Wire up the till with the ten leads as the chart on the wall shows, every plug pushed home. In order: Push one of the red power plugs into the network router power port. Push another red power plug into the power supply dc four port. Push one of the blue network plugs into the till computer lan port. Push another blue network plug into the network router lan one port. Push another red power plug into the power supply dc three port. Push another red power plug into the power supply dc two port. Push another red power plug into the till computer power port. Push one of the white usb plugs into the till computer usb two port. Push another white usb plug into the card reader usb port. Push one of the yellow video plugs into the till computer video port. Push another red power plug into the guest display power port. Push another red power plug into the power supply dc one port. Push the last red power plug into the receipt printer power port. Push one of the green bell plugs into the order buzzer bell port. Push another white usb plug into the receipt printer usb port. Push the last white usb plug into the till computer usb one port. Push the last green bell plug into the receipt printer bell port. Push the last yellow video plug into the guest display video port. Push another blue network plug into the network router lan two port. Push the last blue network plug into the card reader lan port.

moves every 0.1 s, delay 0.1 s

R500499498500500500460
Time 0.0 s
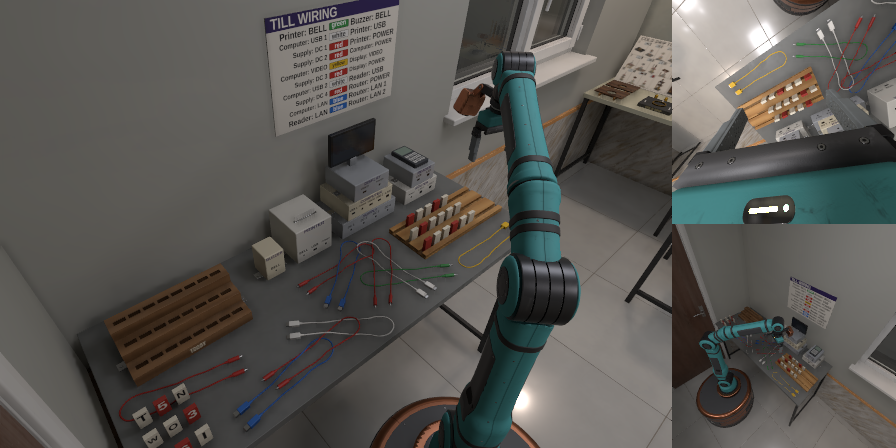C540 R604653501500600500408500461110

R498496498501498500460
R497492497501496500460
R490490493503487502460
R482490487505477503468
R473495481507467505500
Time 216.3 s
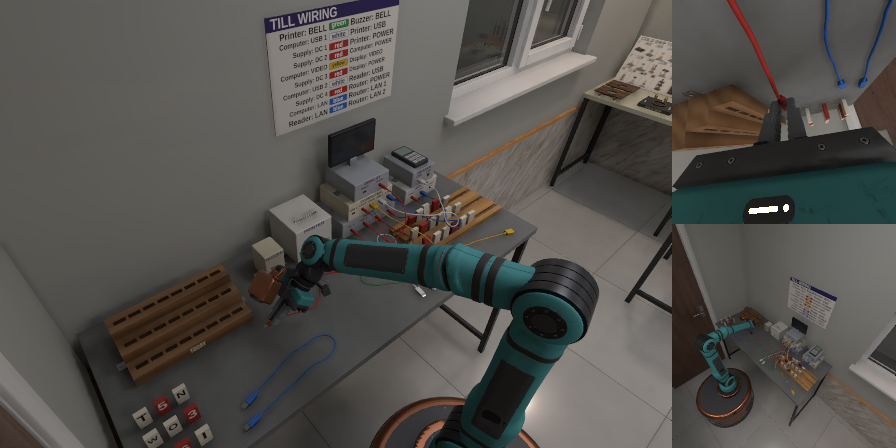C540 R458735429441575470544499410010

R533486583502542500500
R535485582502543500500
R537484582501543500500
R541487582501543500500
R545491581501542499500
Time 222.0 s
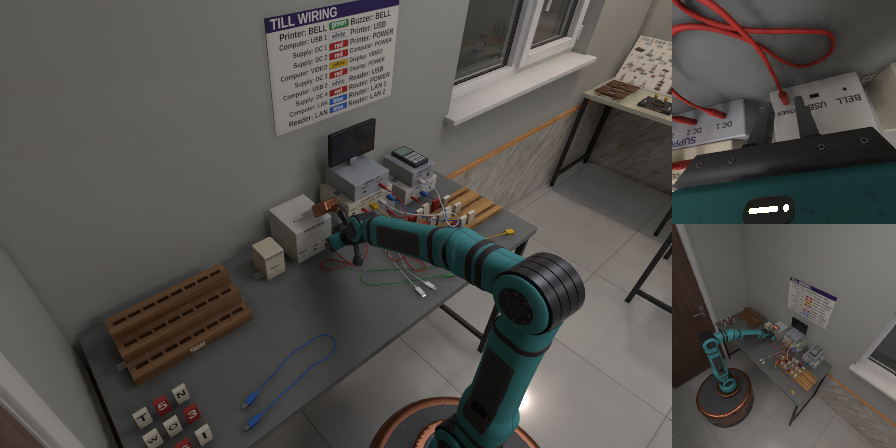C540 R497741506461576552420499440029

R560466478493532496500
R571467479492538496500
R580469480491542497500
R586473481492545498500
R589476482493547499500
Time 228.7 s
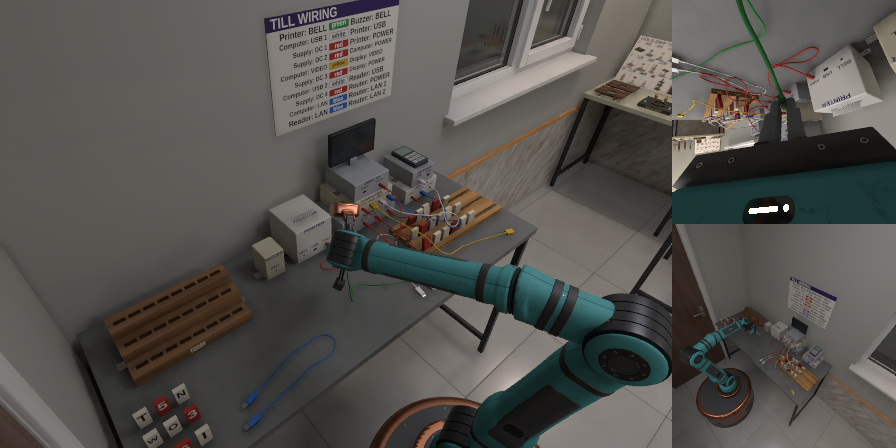C540 R501715466498573568400501495009

R415542502499463501500
R423554502499466501500
R431561504498468501500
R441561509498473501500
R450555515499477501500
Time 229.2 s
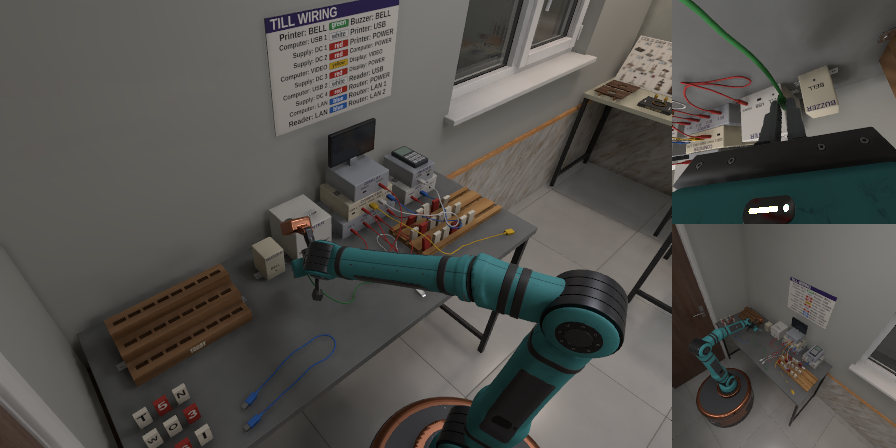C540 R471733467469574559412501452009

R462541517499483501500
R473528517500488501500
R484515513
hold
hold
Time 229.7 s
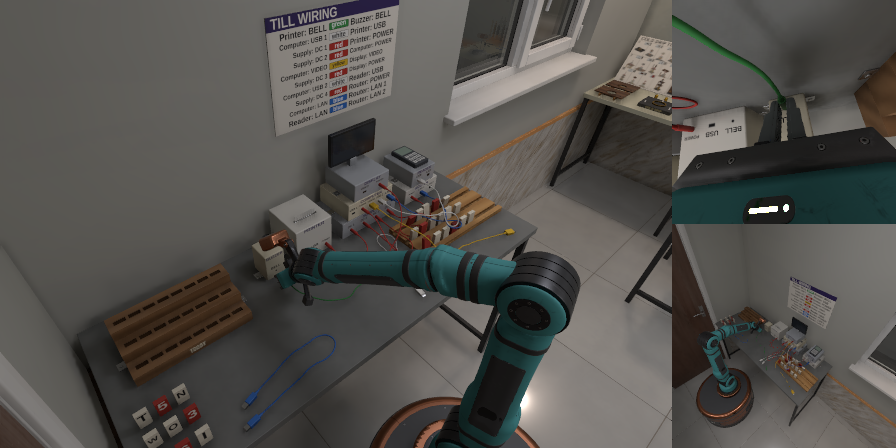C540 R459746472458575552423500437009

hold
hold
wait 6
R502499499
hold
hold
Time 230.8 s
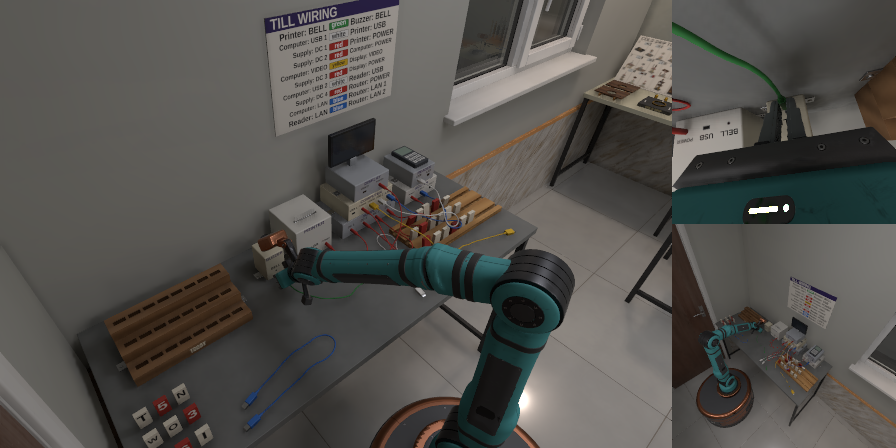C540 R458747473457574551423500436009

R501498501
R500498503499500499500
R499498505
R498499506
R497499506
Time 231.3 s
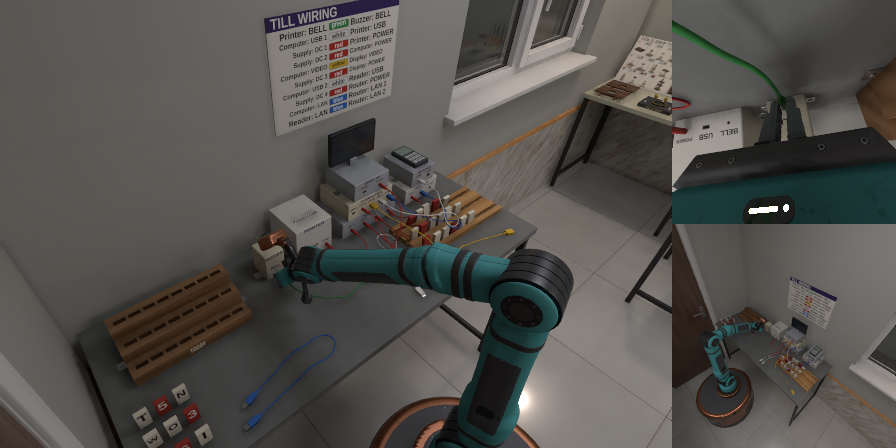C540 R458747474458575551423500436009

R496499506
R496499506
R496499506
R496498506
R496498505
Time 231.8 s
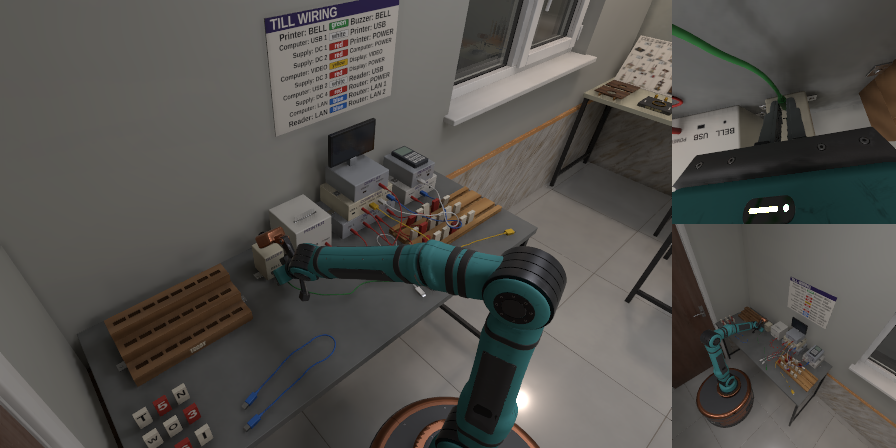C540 R456747476458575550423500436009

R496499506
R496499506
R495499507
R495499507
R494499508
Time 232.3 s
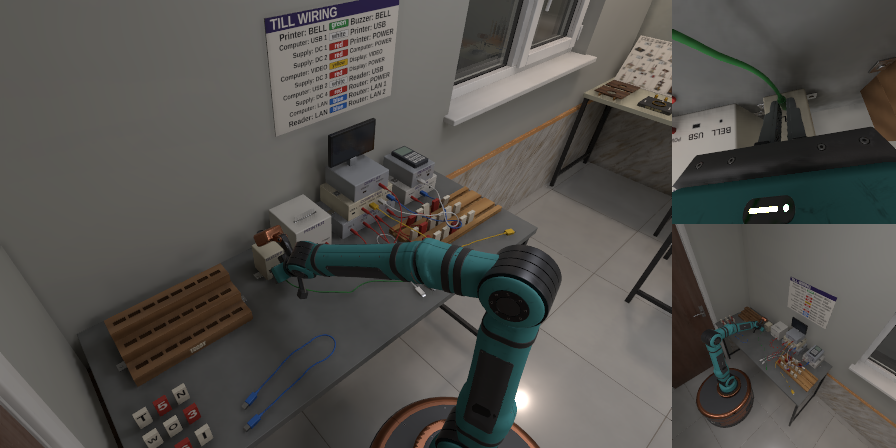C540 R455747478458576550423500436009

R493499509
R494499508
R501499500501500501500
hold
hold
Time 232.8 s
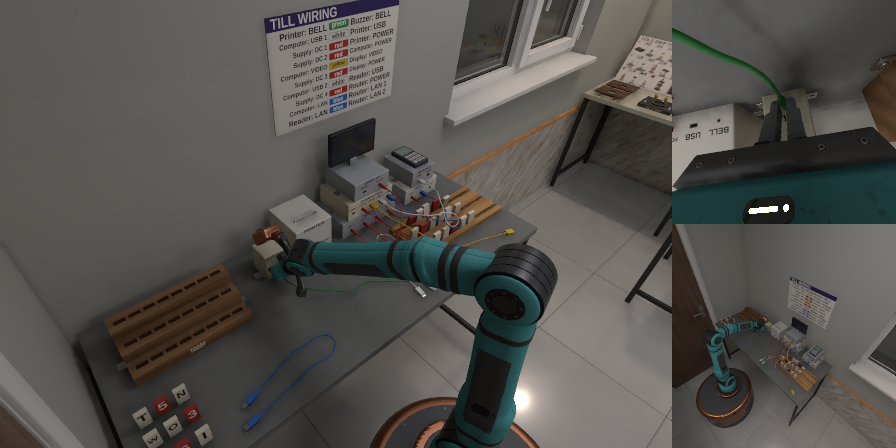C540 R454747478458576550423500436009

hold
hold
hold
R501498499500500500500
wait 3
R501498499500500500512
hold
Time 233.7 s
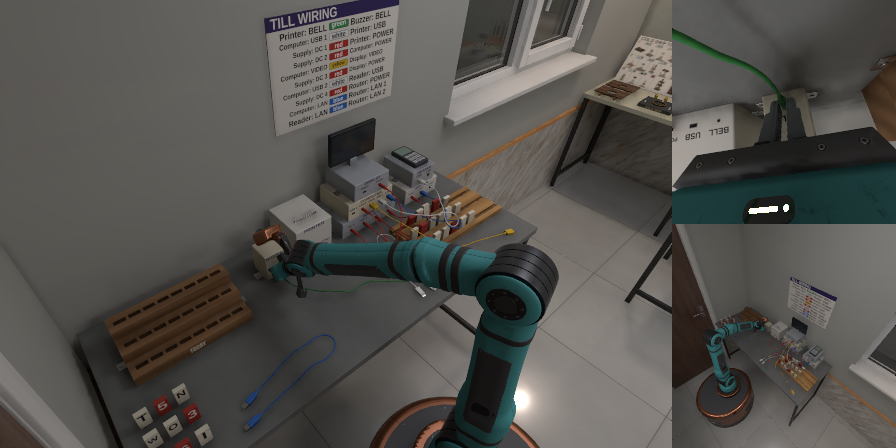C540 R454747478458576550423500436010

hold
R501499500
R502498499
R505492495501500501500
R511484490501501501513
R521471486500510500500
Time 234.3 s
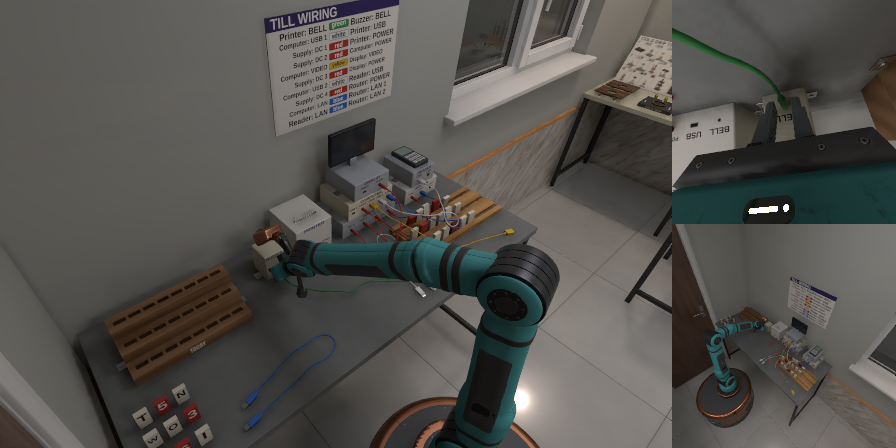C540 R454746478458576550423500436022

R531460485499520500500
R541453487499531499500
R548450490498539499500
R553452492498543499500
R557455494498545499500
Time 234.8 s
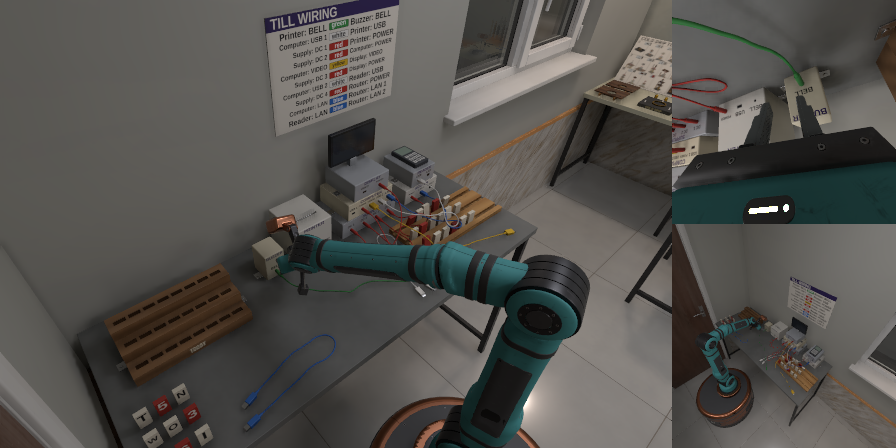C540 R467732473475577559408499462034

R559459494498546499500
R562462494498546499500
R563467494498547500500
R563471494497547500500
R563476494497547500500
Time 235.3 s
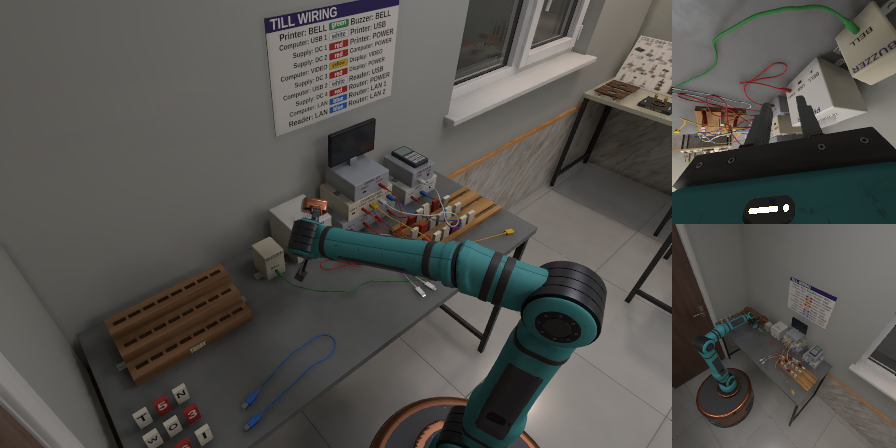C540 R491716471514579560403498525034

R563480494497546500500
R563484494498546500500
R564488493498546501500
R563493493498546501500
R562496493498546501500
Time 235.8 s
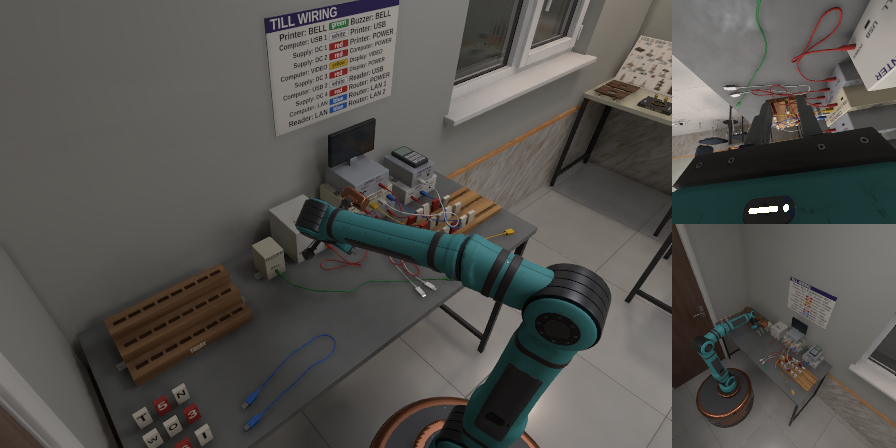C540 R512711470540581542430498571034

R561501494498546501500
R560505494498546502500
R559509494498546502500
R557513494498546502500
R555517494499546502500
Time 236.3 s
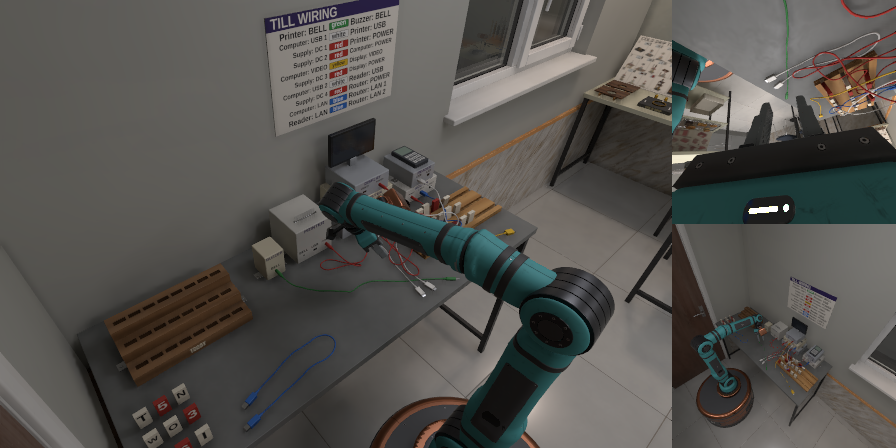C540 R537713467554584508488498599034

R553522494499546502500
R550526495500546502500
R547530496500546502500
R542534497500546502500
R538537497500545502500
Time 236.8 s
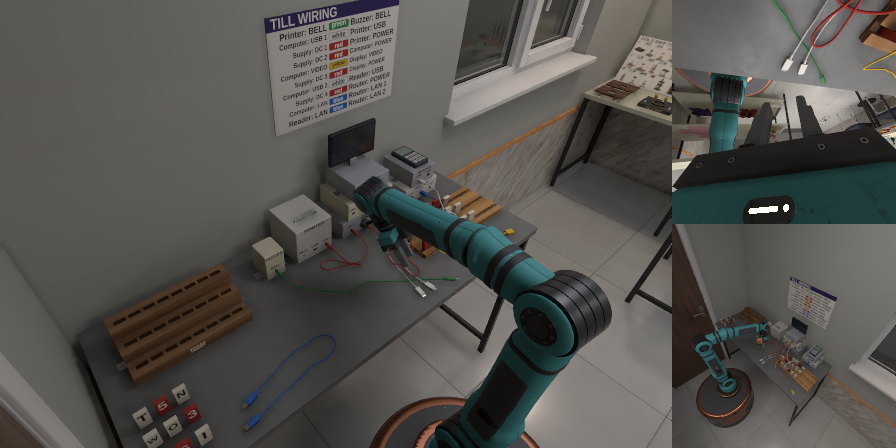C540 R554722466548585480541499591034

R530536499501542502500
R522534500501537502500
R513527502501530501500
R506520502501522501500
hold
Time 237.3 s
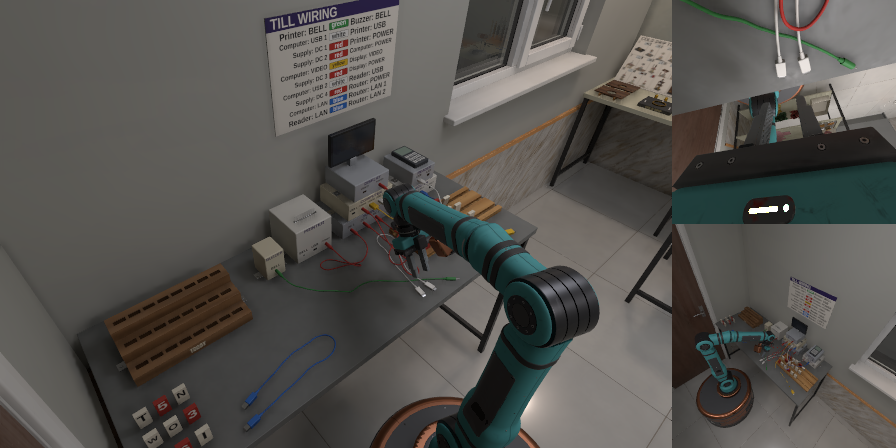C540 R563735466529587459582500558034

R501505500501507500500
hold
R500500499500501500500
hold
hold
hold
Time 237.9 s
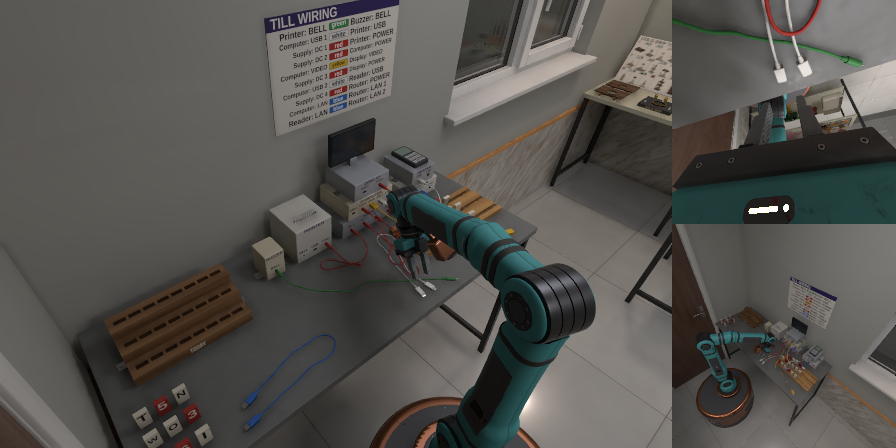C540 R564737467526587458585500553034

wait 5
R500500499
hold
hold
hold
R500503499
R500508499498500499500
R501517498495499497500
R502524497492499495500
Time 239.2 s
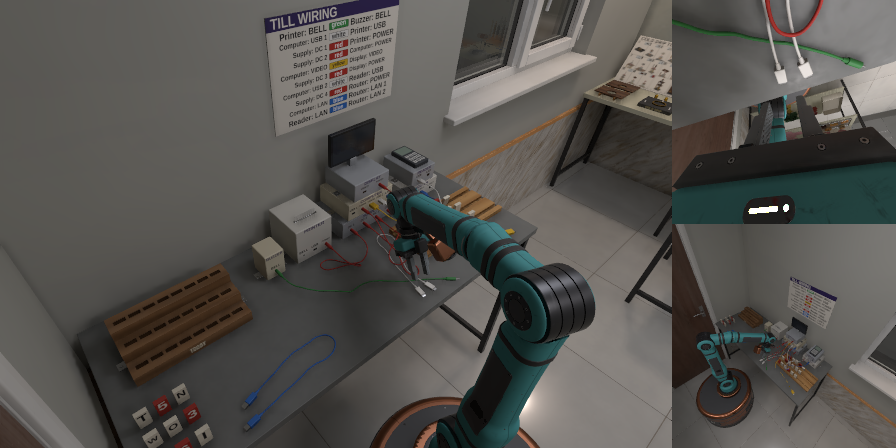C540 R563738467526587458585500553034

R502529496492499495500
R502529496494499496500
R502525497
R501521498
R501515499
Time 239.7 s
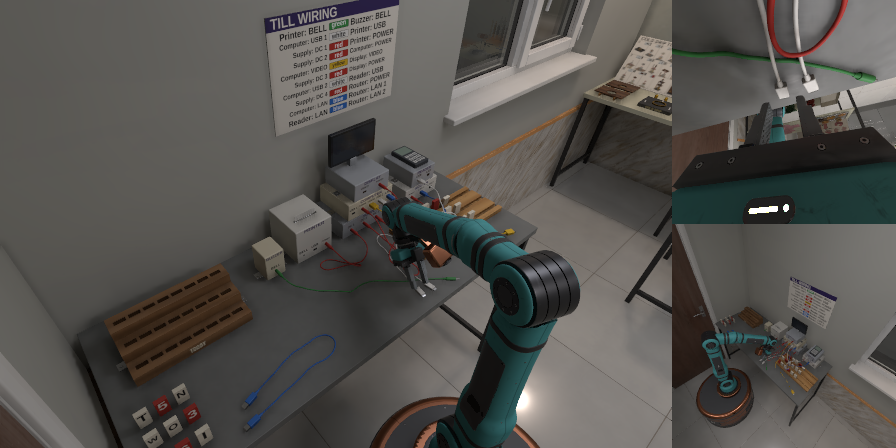C540 R564748466531581451584500554034

R500511499
hold
hold
hold
R500500499500500500466
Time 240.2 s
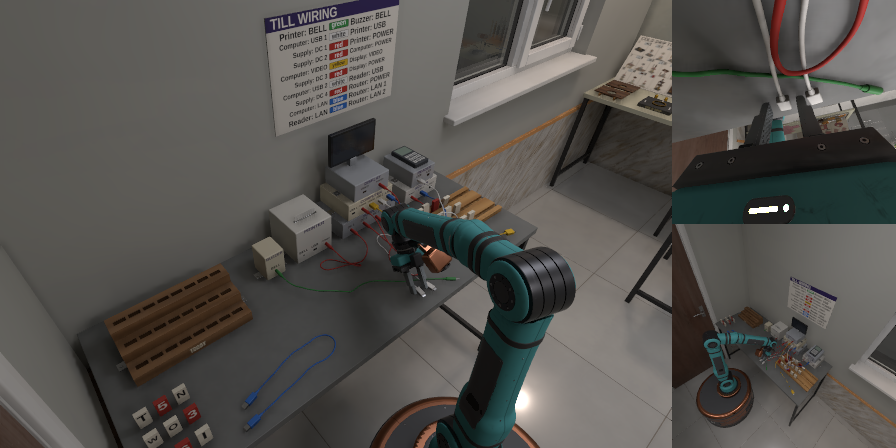C540 R564752466532581451584500554034

hold
hold
R501499500
hold
hold
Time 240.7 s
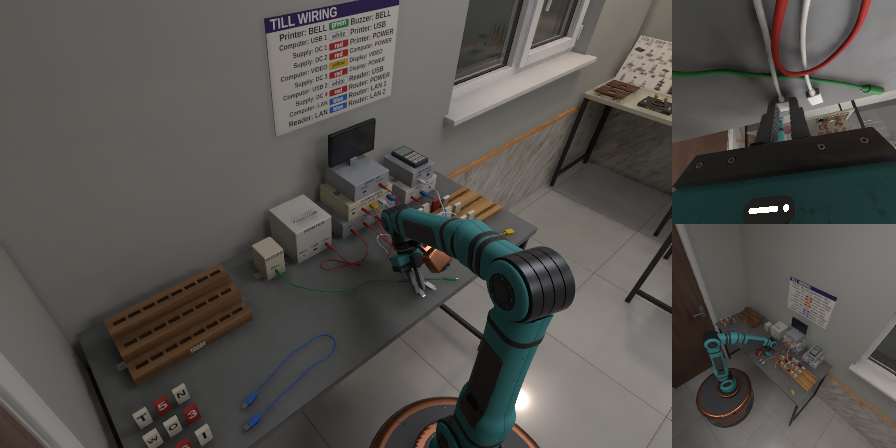C540 R564753466532581451584500554015

hold
R500499499
R500497499500499500500
R498489500500497500500
R495480502500493500500
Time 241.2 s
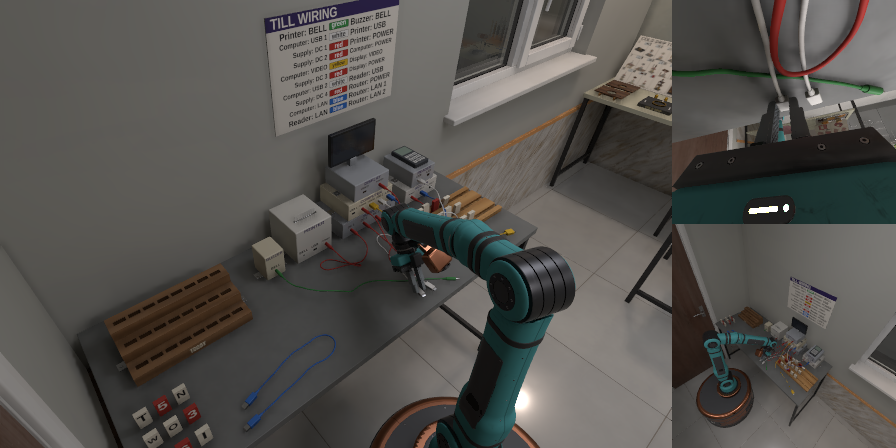C540 R564752466532581451584500555015

R486472506500484500500
R476469510500474500500
R467472512500467500500
R462477513500463500500
R460482513500461500500
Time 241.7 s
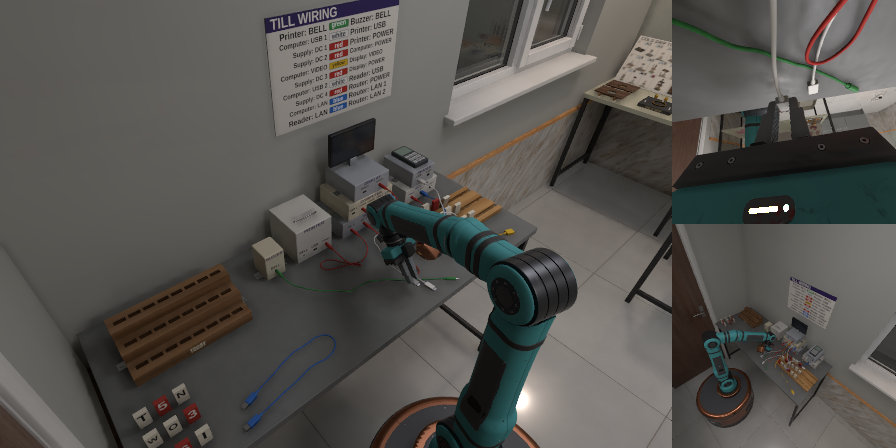C540 R557743469544581461566500575015

R460485512500461500500
R461487510500460500500
R462487508500461500500
R463487506500460500500
R464486505501461500500
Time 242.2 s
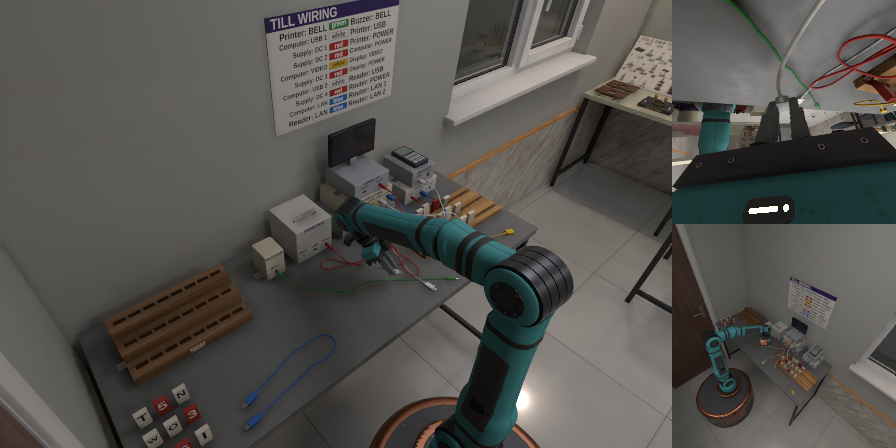C540 R542738473558581487521501598015

R465487504501460500500
R466487504501461500500
R466487503500460500500
R467487503500461501500
R467488502500460501500
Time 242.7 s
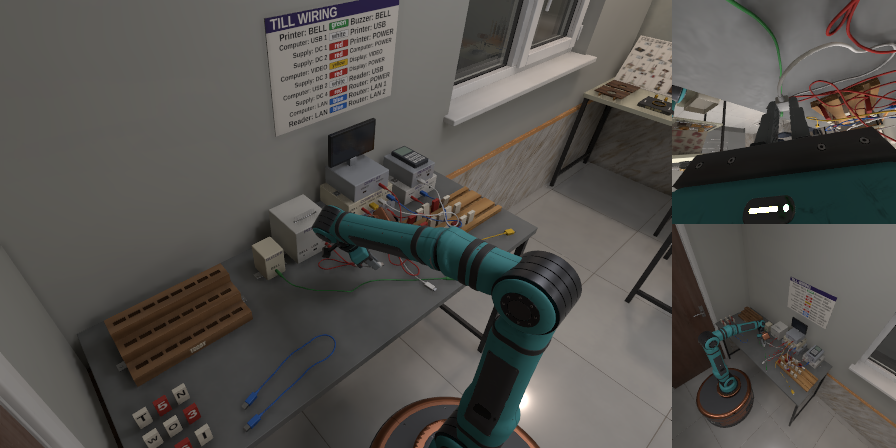C540 R527732475556580521465501594015

R467489502501460501500
R467490502501460501500
R467491502501460501500
R467494503501460501500
R468497504501460501500
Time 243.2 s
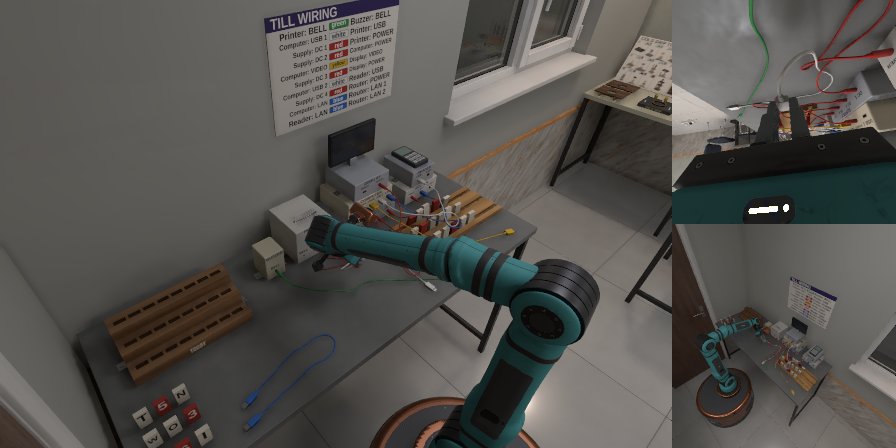C540 R514729476538580546423501563015

R469500505501460501500
R470504507500461501500
R472508510500461501500
R474512513500460501500
R477516517500460502500
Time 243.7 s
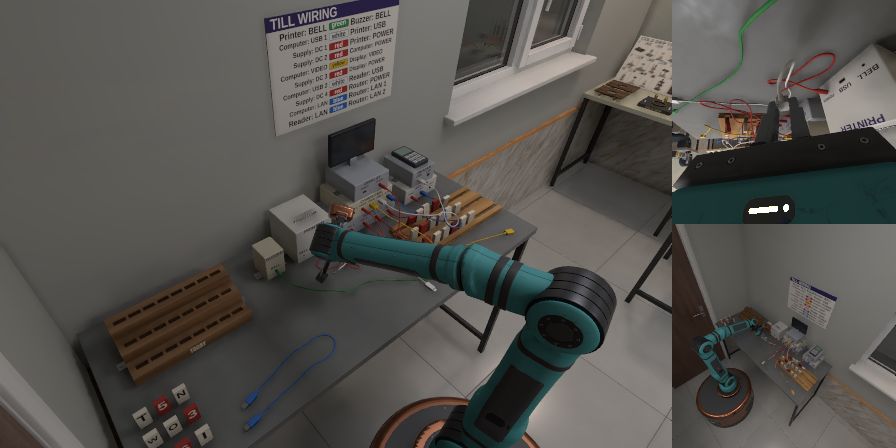C540 R504731478514580558402501522015

R480519520500460502500
R482522523500460502500
R483524526500461502500
R483524529500463501500
R482523531500466501500
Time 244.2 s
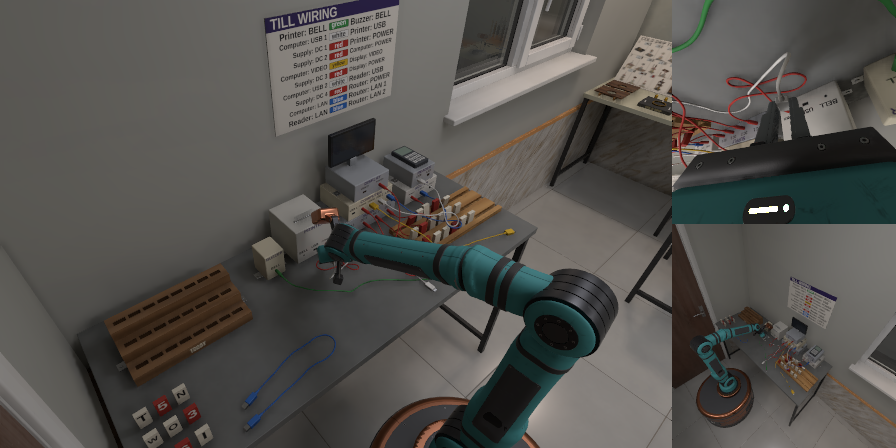C540 R495739486483581556405500470015

R482519531501471501500
R483515529501476502500
R486511523501482502500
R489507517501488501500
R493504510
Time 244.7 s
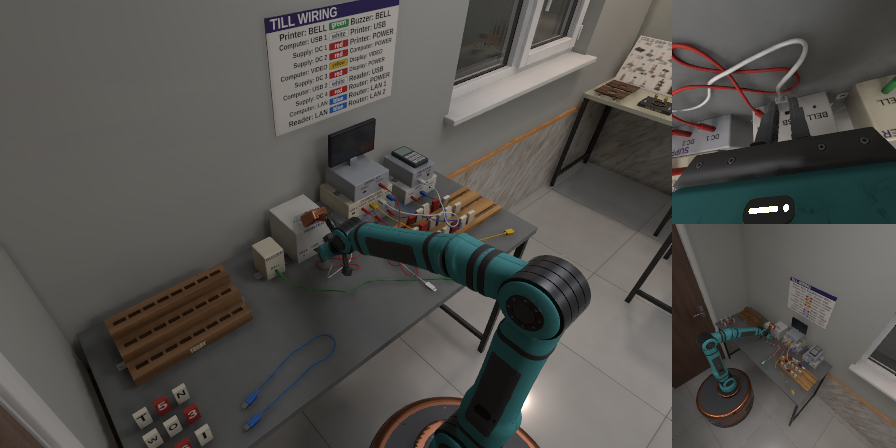C540 R488746497463581546421500438015

hold
hold
R500499500500499500500
hold
hold
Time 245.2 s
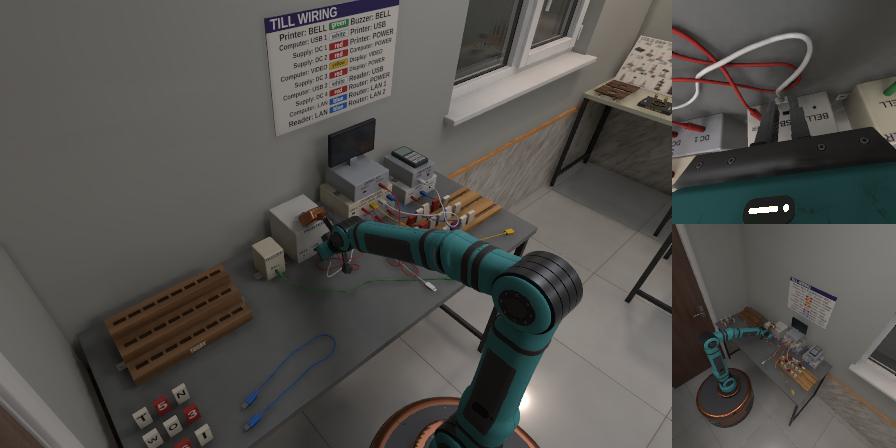C540 R487747499462580546423500436016

hold
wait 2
R501499500501500501500
R500499502502500502500
R499499504504500503500
R497499505
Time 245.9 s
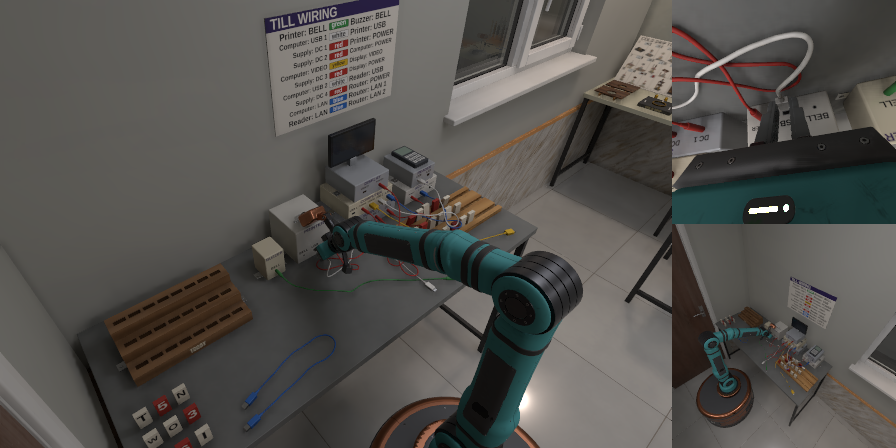C540 R487747499461580546423500436016

R496499506
R496499506501500501500
R496499506
R496499506
R495498506
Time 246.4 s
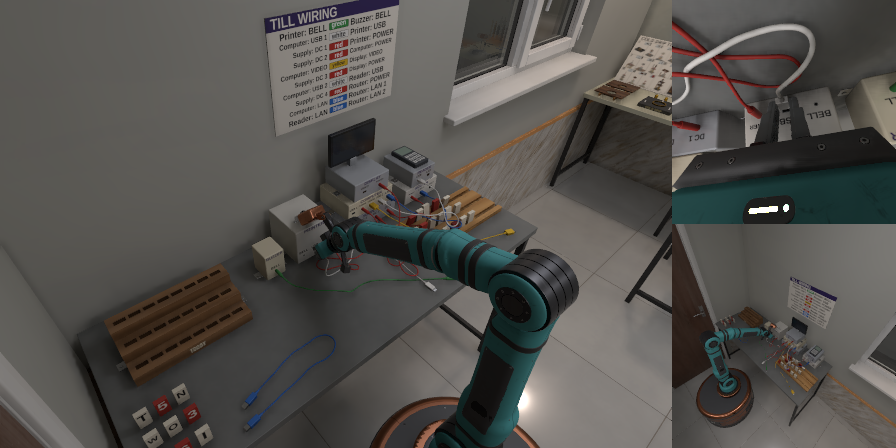C540 R485747501460578548423500436016

R495498506
R494498508
R492498509
R500499500500500500500
R500500500502500501500
